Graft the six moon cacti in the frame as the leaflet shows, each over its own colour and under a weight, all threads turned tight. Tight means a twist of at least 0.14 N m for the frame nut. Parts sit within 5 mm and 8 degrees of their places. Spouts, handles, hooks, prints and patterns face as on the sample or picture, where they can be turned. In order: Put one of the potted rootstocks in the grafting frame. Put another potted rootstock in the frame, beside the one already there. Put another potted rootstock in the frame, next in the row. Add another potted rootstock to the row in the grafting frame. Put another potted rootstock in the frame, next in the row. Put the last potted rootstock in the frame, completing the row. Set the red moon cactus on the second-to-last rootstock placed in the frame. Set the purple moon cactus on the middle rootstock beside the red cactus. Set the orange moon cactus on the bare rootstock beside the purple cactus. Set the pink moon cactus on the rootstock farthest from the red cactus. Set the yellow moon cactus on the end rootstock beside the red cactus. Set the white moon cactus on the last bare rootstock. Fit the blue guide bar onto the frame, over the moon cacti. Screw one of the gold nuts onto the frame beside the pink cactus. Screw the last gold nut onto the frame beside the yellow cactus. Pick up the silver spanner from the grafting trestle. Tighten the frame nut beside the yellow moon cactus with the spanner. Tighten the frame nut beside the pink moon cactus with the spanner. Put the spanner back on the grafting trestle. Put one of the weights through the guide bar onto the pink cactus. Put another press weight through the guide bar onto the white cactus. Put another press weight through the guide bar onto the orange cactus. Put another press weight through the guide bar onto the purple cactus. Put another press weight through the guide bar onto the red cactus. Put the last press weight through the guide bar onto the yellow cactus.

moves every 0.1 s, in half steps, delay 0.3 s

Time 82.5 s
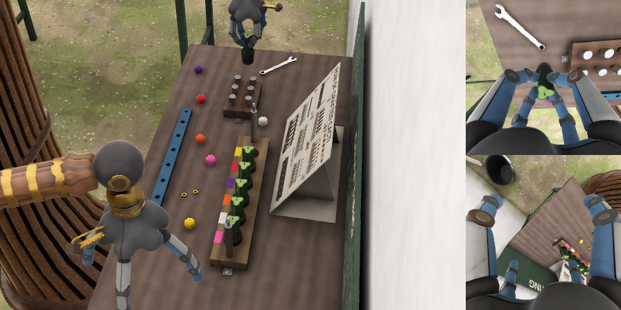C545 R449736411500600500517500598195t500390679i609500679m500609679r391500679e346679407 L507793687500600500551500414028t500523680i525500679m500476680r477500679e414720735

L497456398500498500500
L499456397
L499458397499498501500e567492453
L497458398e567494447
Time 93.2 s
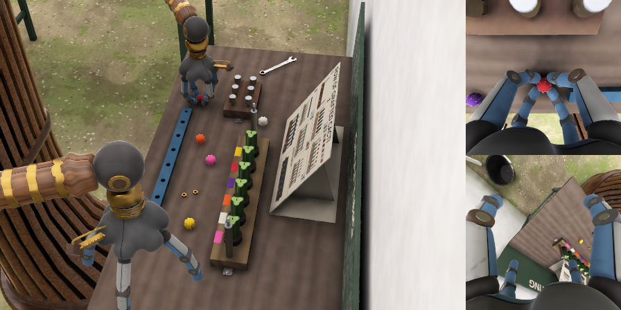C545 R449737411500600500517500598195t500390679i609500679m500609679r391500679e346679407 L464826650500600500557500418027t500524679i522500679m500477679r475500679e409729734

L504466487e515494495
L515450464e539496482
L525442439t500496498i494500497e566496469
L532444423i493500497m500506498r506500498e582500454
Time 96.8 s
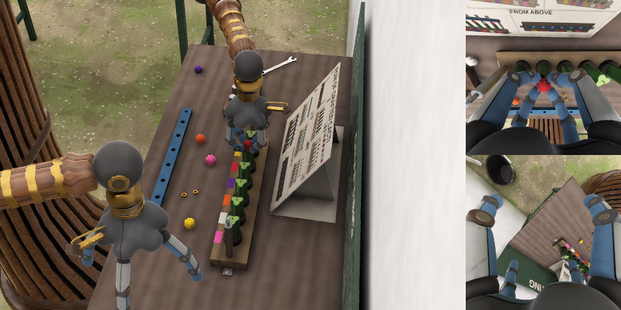C545 R449736411500600500517500598195t500390679i609500679m500609679r391500679e345679407 L505796558500600500557500418026t500524678i521500679m500478679r476500678e473722658

L496500502t500499499i498500499m500502499r501500499
L497500503t500501500i501500500m500499500r499500500
Lt500501500i501500500m500499500
Lt500502500i502500500m500498500r498500500
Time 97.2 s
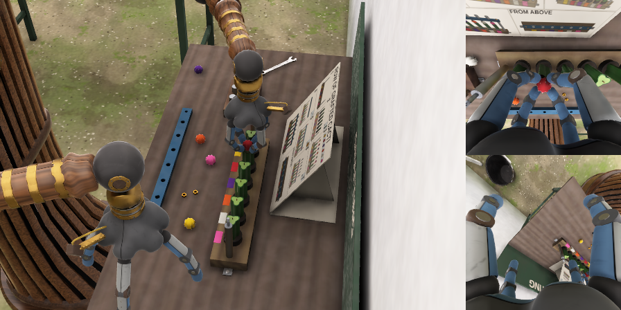C545 R449737411500600500517500598195t500390679i609500679m500609679r391500679e345679407 L504796558500600500557500418027t500524678i522500679m500478679r476500678e473722658

Lt500503500i502500500m500497500r498500500
Lt500504500i504500500m500496500r496500500
Lt500502500r498500500
L497494503t500501500i505500500m500496500
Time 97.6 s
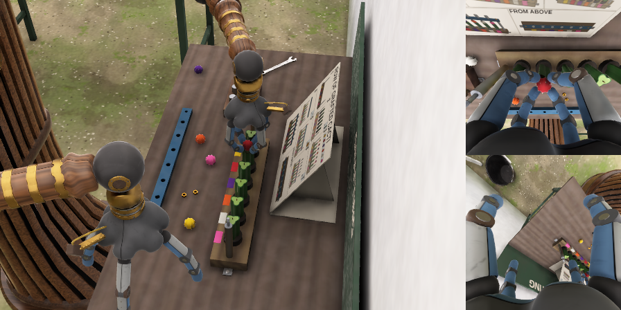C545 R449737411500600500517500598195t500390679i609500679m500609679r391500679e345679407 L504796558500600500557500418030t500526678i524500679m500476679r474500678e473722658

L497480503t500503501i506500500m500495500r497500501
L497462506
L492442520m500497500r497500501e503480514
L485430539r498500500e499476533
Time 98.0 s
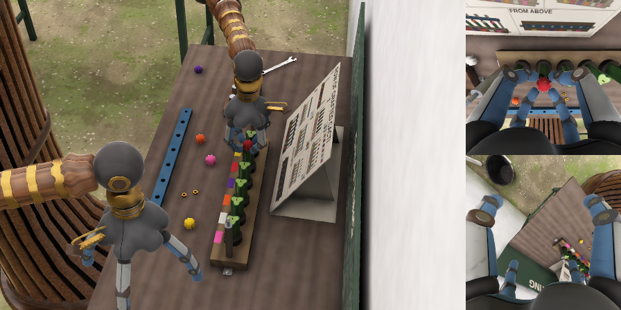C545 R449737411500600500517500598195t500390679i609500679m500609679r391500679e345679407 L504795558500600500557500418039t500529678i529500679m500471679r471500678e473721658

L478440567t500501500e492480555
L473456590
L469474600
L466488603
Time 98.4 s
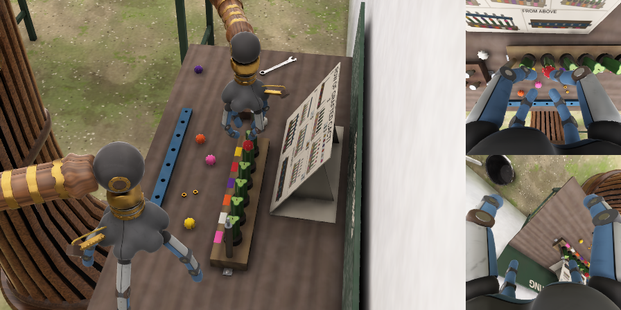C545 R449737411500600500517500598195t500390679i609500679m500609679r391500679e345679407 L502783564500600500557500418044t500531679i532500679m500468679r468500679e473717663

L467508601
L469522600e451520580
L467530598
L466532600
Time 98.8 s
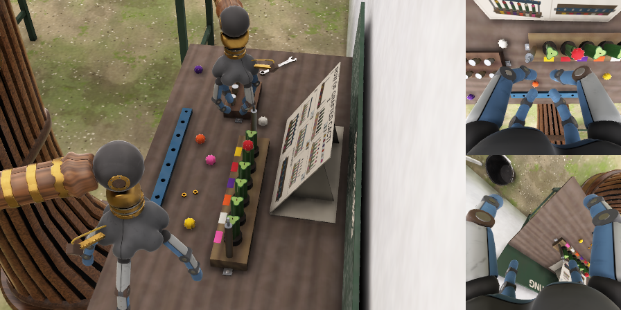C545 R449736411500600500517500598195t500390679i609500679m500609679r391500679e345679407 L496778585501600499557499418045t500532679i532500679m500468679r468500679e467715683

L469532600
L467532598
L467532598e428512570
L469530597e424514566
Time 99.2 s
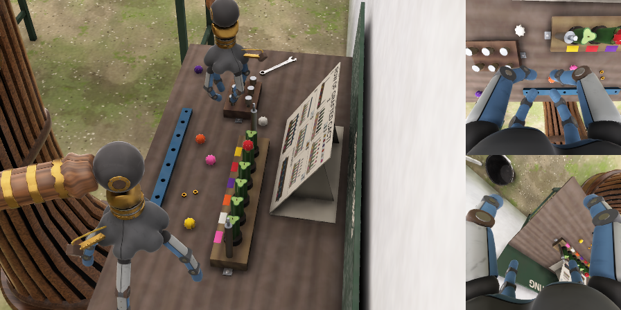C545 R449737411500600500517500598195t500390679i609500679m500609679r391500679e345679407 L489785607500600500557500418045t500532679i532500679m500468679r468500679e454719703

L469530597
L469530597
L469532600
L467532598
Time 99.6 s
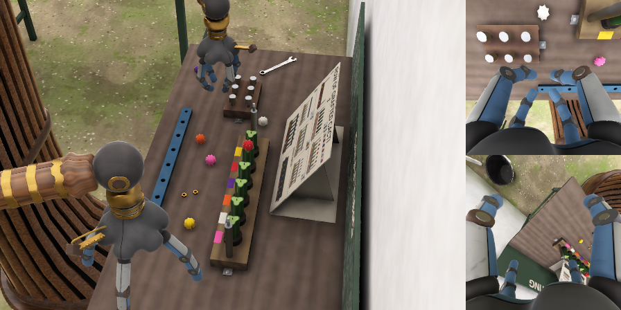C545 R449737411500600500517500598195t500390679i609500679m500609679r391500679e345679407 L482792628500600499557500418045t500532679i532500679m500468679r468500679e437722719

L467530598e411502545
L469530597
L469530597
L469530597
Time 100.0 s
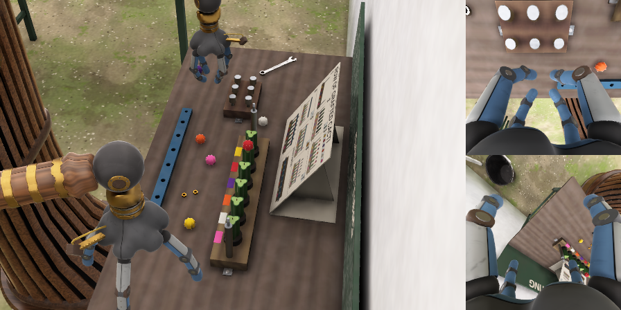C545 R449737411500600500517500598195t500390679i609500679m500609679r391500679e345679407 L475799649500600500557500418045t500532679i532500679m500468679r468500679e417721733

L469530597
L469532597e421492519
L468532594e423496515
L471532588e432494510
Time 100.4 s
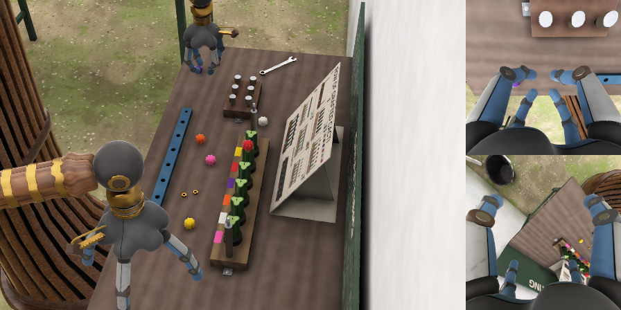C545 R449736411500600500517500598195t500390679i609500679m500609679r391500679e346679407 L467807673500600500557500418045t500532679i532500679m500468679r468500679e391719743

L478530567e455492507
L484524543e483482506
L492512520e500480506
Le504494501
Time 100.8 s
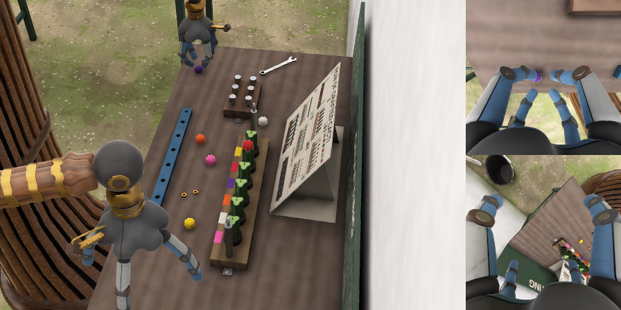C545 R449736411500600500517500598195t500390679i609500679m500609679r391500679e346679407 L462813690500600499557500418045t500532679i532500679m500468679r468500679e378718745

hold
hold
L497520500
L497542500
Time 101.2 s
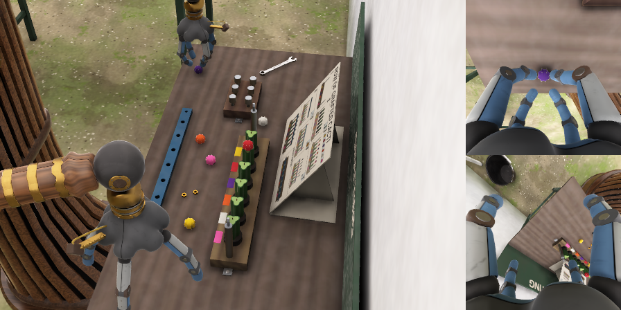C545 R449737411500600500517500598195t500390679i609500679m500609679r391500679e346679407 L461816694500600500557500418045t500532679i532500679m500468679r468500679e375716746

L500550500
L500542500
L499524501
hold
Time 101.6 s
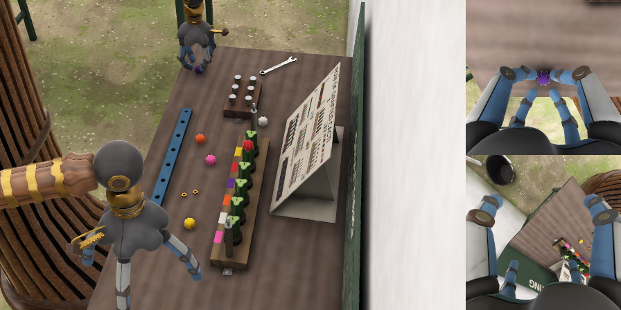C545 R449736411500600500517500598195t500390679i609500679m500609679r391500679e346679407 L461822694499600500557500418045t500532679i532500679m500468679r468500679e376718745

hold
Lt500497500i496500500m500503500r502500500
Lt500494500i494500500m500505500r505500500
Lm500505500
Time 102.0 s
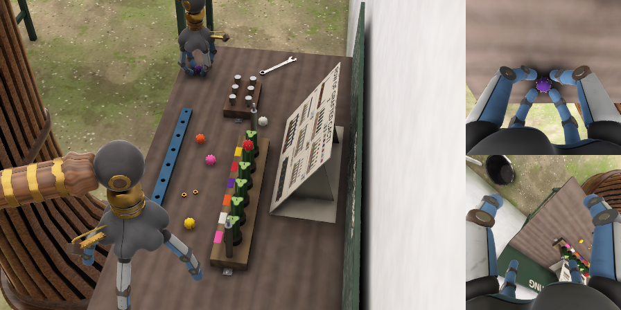C545 R449736411500600500517500598195t500390679i609500679m500609679r391500679e346679407 L461827694500600500557500418045t500532679i532500679m500468679r468500679e377721744

Lt500494500i494500500m500505500r505500500
Lt500494500i494500500m500505500r505500500
Lt500494500i494500500m500505500r505500500
Lt500494500i494500500m500506500r505500500
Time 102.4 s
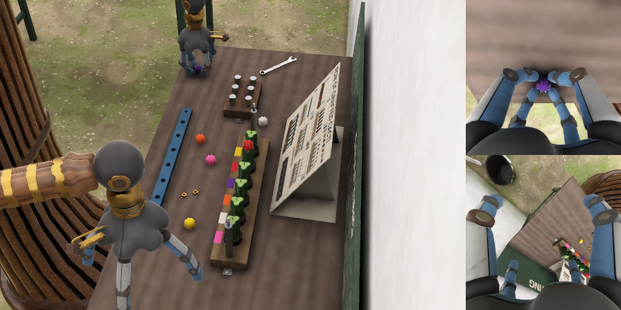C545 R449736411500600500517500598195t500390679i609500679m500609679r391500679e346679407 L461826694500600500557500418034t500526679i526500679m500473679r473500679e377721744

Lt500499499i498500499m500501499r505500500
Lt500496498i494500497m500506497r504500498
Lt500493496i490500494m500509495r508500495
Lt500494497i492500496m500508496r506500496
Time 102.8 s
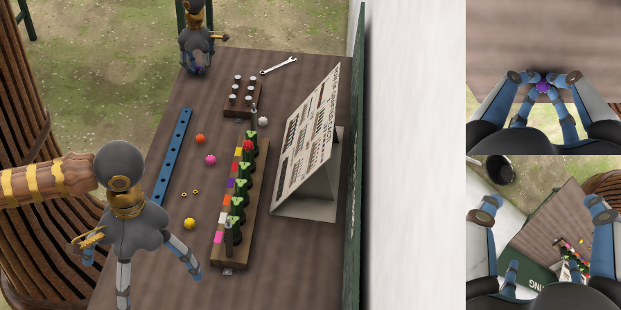C545 R449736411500600500517500598195t500390679i609500679m500609679r391500679e346679407 L461826694500600500557500418026t500522680i522500680m500476680r476500680e377721744

hold
hold
L498482493
L502464480
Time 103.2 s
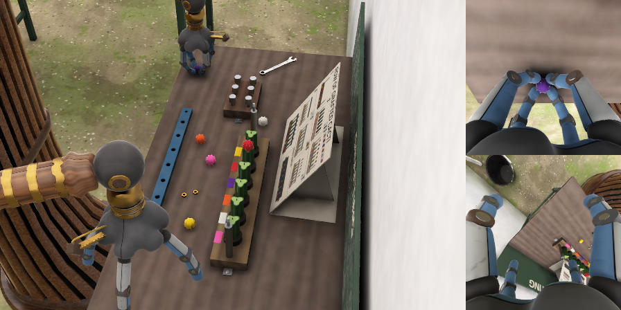C545 R449736411500600500517500598195t500390679i609500679m500609679r391500679e346679407 L461826694500600500557500418025t500521679i522500679m500476679r477500679e377721744

L512456453
L519456425i492500496r507500496e556508490
L524462405m501508496e575518483
L527470399e584518478
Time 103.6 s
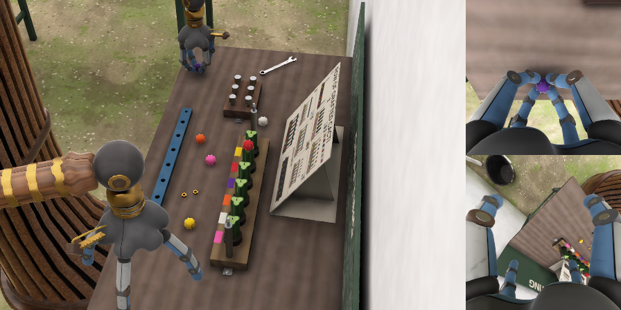C545 R449736411500600500517500598195t500390679i609500679m500609679r391500679e346679407 L461822691500600500557500418025t500521679i522500679m500476679r477500679e377719745

L526474397e588522471
L524472399e591522465
L524472399e592520461
L524472399e594520454
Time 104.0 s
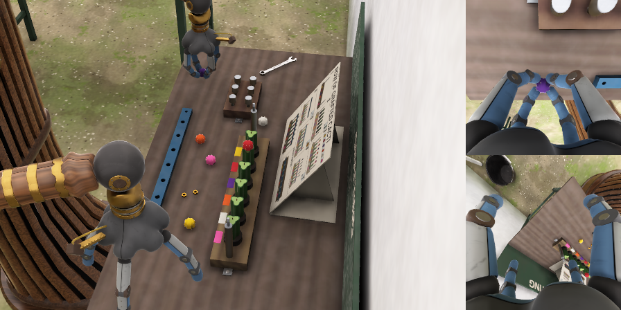C545 R449737411500600500517500598195t500390679i609500679m500609679r391500679e346679407 L468813667500600500557500418025t500521679i522500679m500476679r477500678e397723740

L526472397
L524474396
L524474399
L526472400e590510431
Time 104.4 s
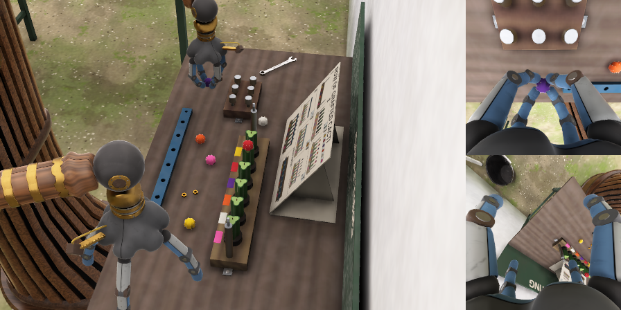C545 R449736411500600500517500598195t500390679i609500679m500609679r391500679e346679407 L474807644500600500557501418025t500521679i522500679m500476679r477500678e417727731

L526472400e586512424
L524472399e583508421
L524472399e581500417
L524472399e576498415
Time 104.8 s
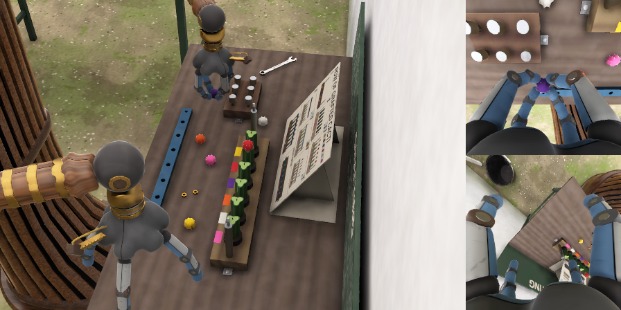C545 R449737411500600500517500598195t500390679i609500679m500609679r391500679e346679407 L479802624499600500557501418025t500521679i522500679m500476679r477500678e432728720

L526472400e571496410
L526474400e566494408
L526474400e560492405
L523472400
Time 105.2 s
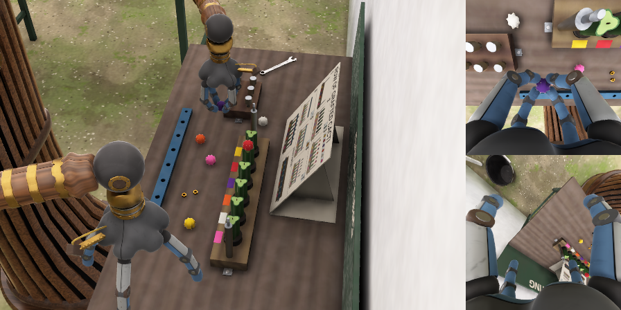C545 R449737411500600500517500598195t500390679i609500679m500609679r391500679e345679407 L486795599499600501557501418025t500521679i522500679m500476679r477500678e454728697

L523474400
L526476400
L526478400
L524482399
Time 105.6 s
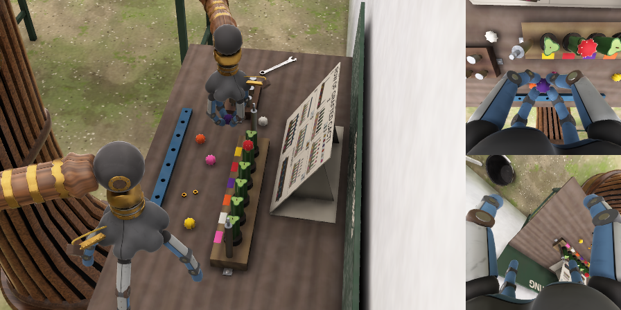C545 R449737411500600500517500598195t500390679i609500679m500609679r391500679e345679407 L491790579499600501557501418025t500521679i522500679m500476679r477500678e464726682

L524494399e524492393
L523504406e516498399
L518512429t500494497i492501496r507499497
L512514456
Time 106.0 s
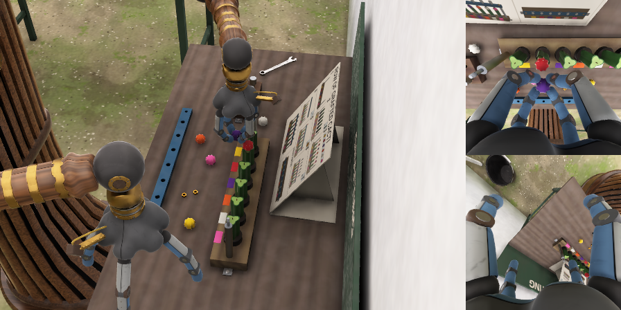C545 R449737411500600500517500598195t500390679i609500679m500609679r391500679e345679407 L497786556499600501557501418025t500521679i522500679m500476679r477500678e473721660

L505510483
L501502499
hold
hold
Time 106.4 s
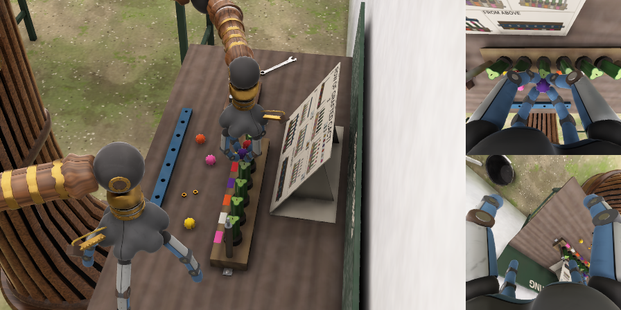C545 R449737411500600500517500598195t500390679i609500679m500609679r391500679e345679407 L501789541499600501557501418025t500521679i522500679m500476679r477499678e475721643

L499514504
L499528504
L497528503
L497520503
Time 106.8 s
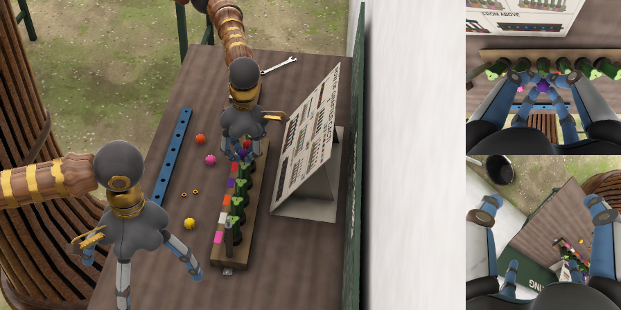C545 R449736411500600500517500598195t500390679i609500679m500609679r391500679e345679407 L501790541500600500557500418025t500521679i522500679m500476679r477499678e475721642

L497516503
L499512504
L499510504
hold
